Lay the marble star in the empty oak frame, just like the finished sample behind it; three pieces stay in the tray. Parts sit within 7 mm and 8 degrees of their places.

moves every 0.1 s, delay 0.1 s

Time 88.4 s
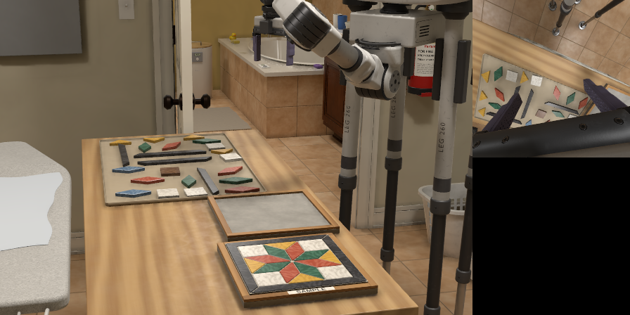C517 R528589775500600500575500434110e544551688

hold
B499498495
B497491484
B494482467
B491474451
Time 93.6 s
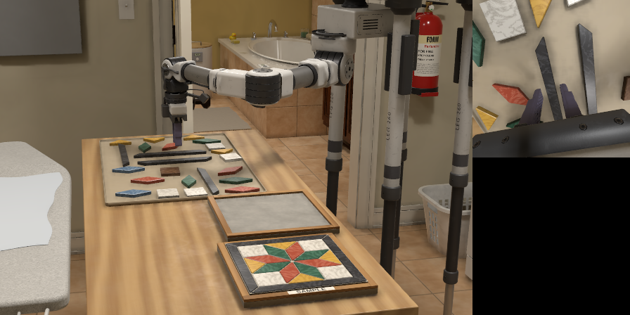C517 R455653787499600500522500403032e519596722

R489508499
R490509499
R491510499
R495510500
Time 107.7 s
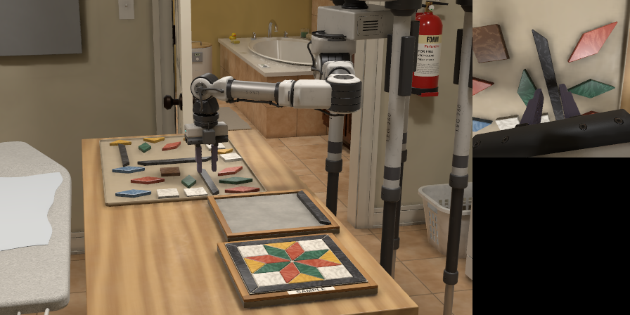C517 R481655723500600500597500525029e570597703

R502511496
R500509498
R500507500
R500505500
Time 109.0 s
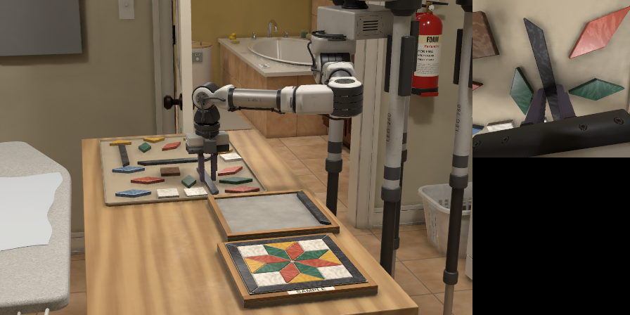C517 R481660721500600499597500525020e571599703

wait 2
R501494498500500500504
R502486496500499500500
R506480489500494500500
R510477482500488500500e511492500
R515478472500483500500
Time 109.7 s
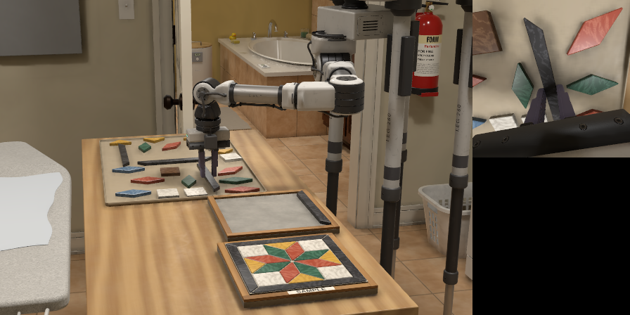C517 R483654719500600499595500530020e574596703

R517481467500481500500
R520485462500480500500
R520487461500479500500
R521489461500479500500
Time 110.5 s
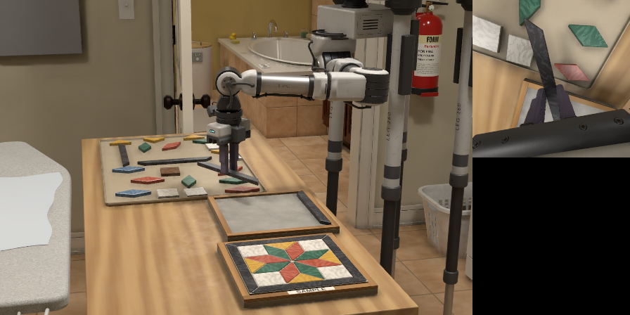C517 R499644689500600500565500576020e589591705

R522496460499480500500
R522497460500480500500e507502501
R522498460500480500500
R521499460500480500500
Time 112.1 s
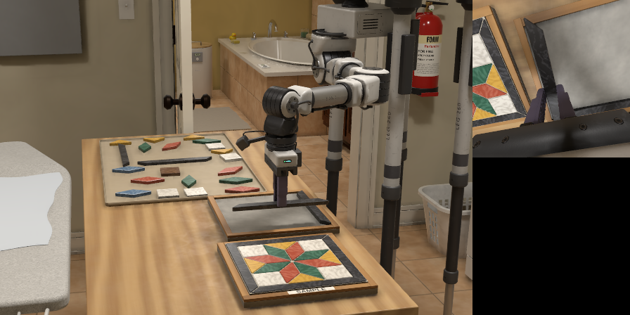C517 R526645637500600500478500598020e587592704

hold
hold
R500506497
R501513494
R501517493
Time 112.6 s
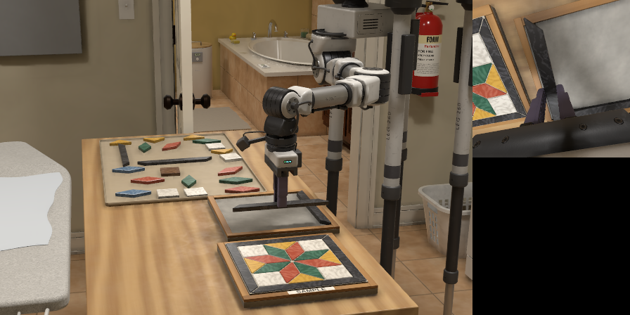C517 R526647637500600500478500598020e587593704

R501515494
R501513496
R501512497
R500512498
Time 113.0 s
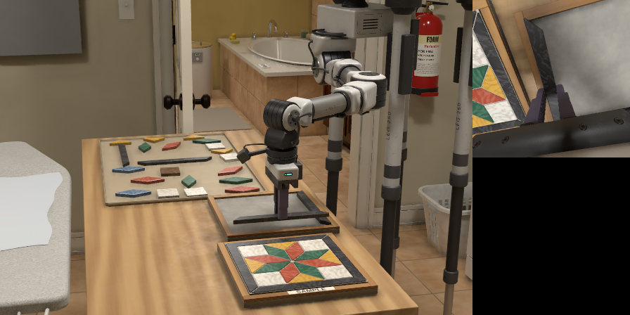C517 R527653634500600500478500598020e585596704

R500512499
R501508499
R501504499
R501501499
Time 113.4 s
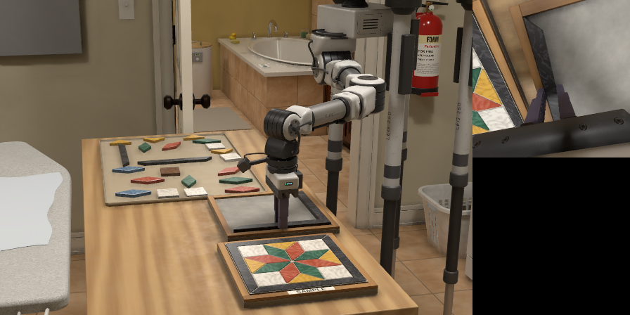C517 R527657634500600500478500598020e585597704

hold
hold
R500500500500500500510
R500500500500500500506
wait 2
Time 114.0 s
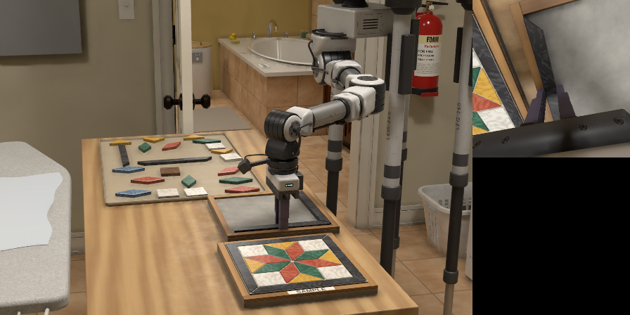C517 R527657634500600500478500598020e585598704

hold
hold
R500499501
R498494503
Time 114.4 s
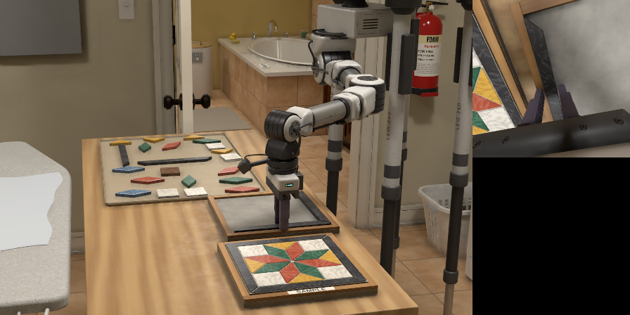C517 R527657634500600500478500598026e585597704

R496488507
R491484516
R485483526500500500505
R478484537
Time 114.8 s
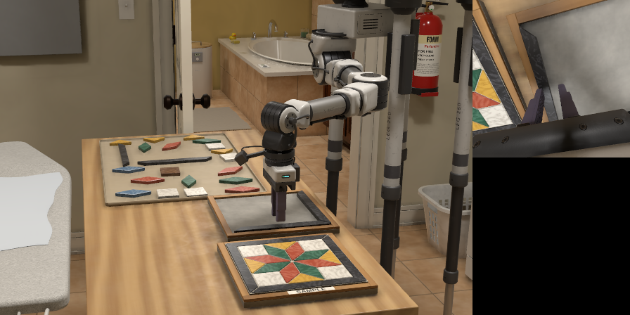C517 R523652640500600500478500598026e588595704

R474486544
R474489547
R473491547e504500501
R473492548
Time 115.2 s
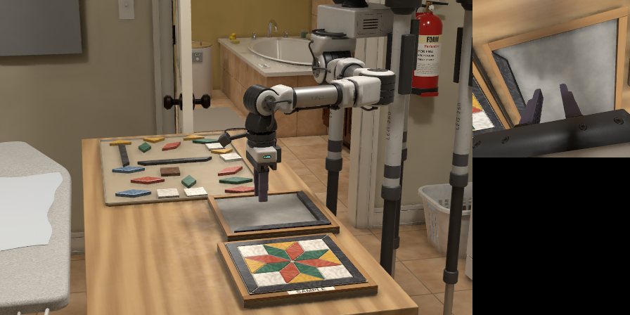C517 R513647658500600499478501598031e591593705

R472494548
R472495548
R472496548
R472496549501499501500
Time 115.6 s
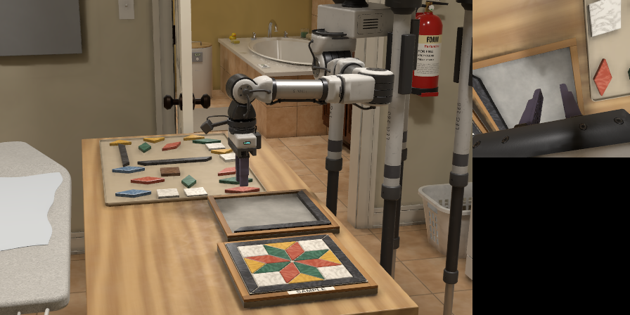C517 R502645677500600499478501598031e589592704

R472497549
R472497548
R472498548
R472499548
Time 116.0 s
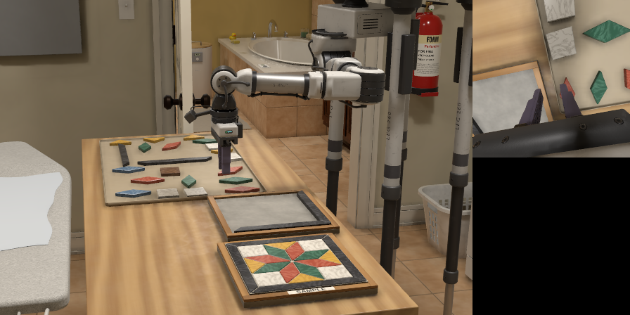C517 R491643697500600500477500597031e582591704

R472499549
R472500549500500500500
R472500548
R472501548e465503502
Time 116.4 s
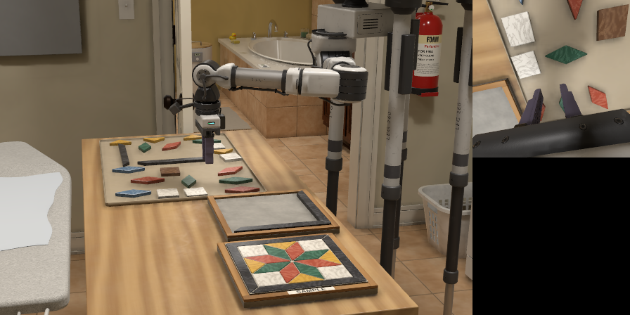C517 R479643717500600500477500597031e569590703

R472502548
R473503548
R473503548500499500500
R473504548
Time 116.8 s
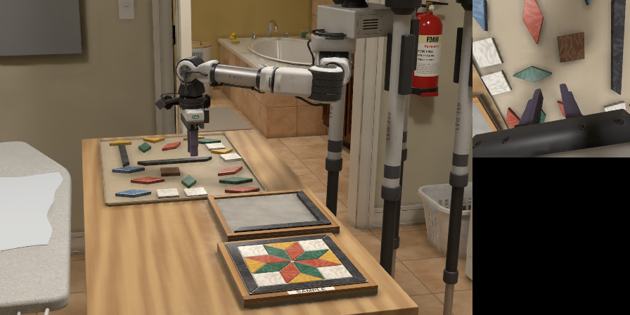C517 R468644736500600500477500597031e554590705

R472505548
R472507548
R473508547
R477510541
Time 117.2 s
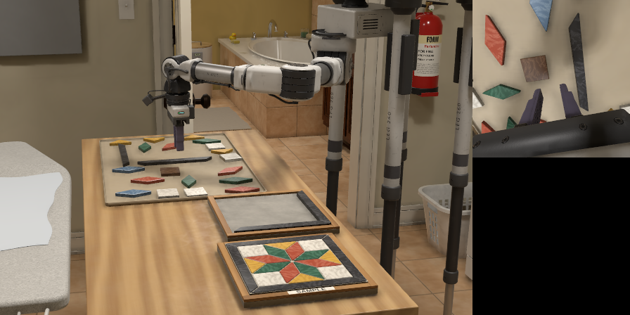C517 R457647756500600500476500597031e536590711

R481512533
R488512521
R494510511
R498506503
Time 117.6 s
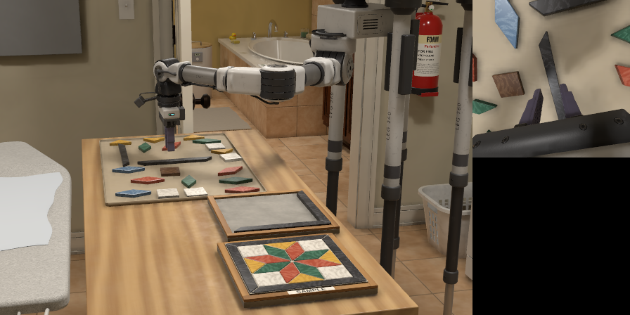C517 R452651766500600500476500597031e528592716

hold
hold
hold
R502501501
R505504502
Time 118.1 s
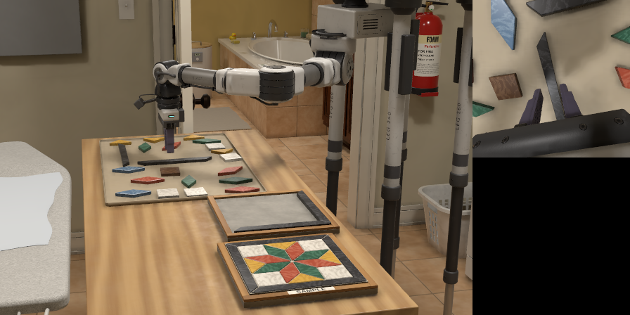C517 R452652766500600500476500597031e527593716

R507507503
R508508503501500500500
R507509502
R506510502
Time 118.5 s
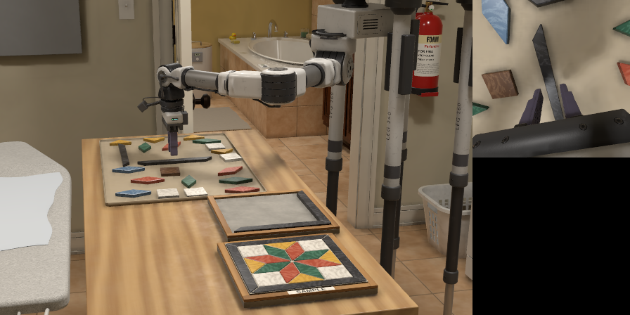C517 R454655767500600501476499597031e529594714

R504511502
R502510501
R500508500
R500505500
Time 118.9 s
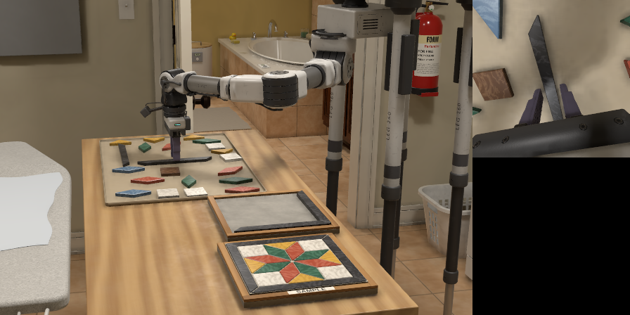C517 R456659767500600501476499597031e530596714

Re500504500
R500501500
hold
R500499499500500500482
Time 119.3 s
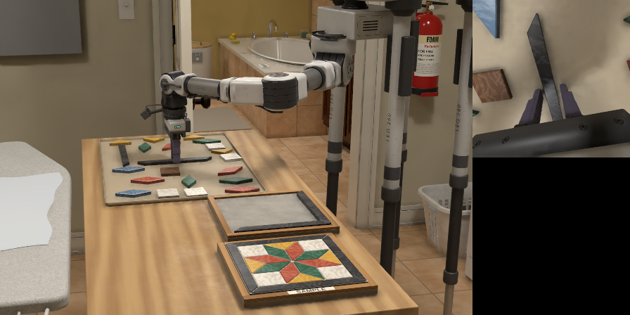C517 R455660767500600501476499597031e530597714

hold
R500500500
hold
hold
